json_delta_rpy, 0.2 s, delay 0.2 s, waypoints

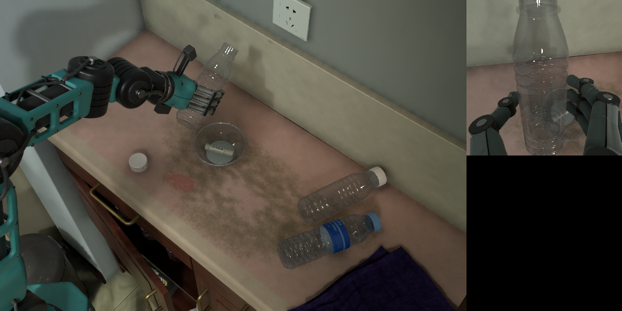R 431 -385 1157, 43 -59 -68, -77 -64 7, 56, tips 0 -37 122, 19 33 123, 0 33 123, -19 32 123. Camera -350 -408 2071, 56 -2 -83, -7 -100 -2

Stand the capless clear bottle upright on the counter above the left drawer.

{"arm": {"position": {"x": 89.5, "y": 45.9, "z": 12.3}, "rotation": {"roll": -12.6, "pitch": -11.0, "yaw": 8.7}, "grip": 0.39, "thumb": {"thumb_x": 0.0, "thumb_y": 4.8, "thumb_z": -0.6}, "index": {"index_x": 0.0, "index_y": -3.4, "index_z": -0.2}, "middle": {"middle_x": 0.0, "middle_y": -2.5, "middle_z": -0.2}, "ring": {"ring_x": 0.0, "ring_y": -3.1, "ring_z": -0.2}}}
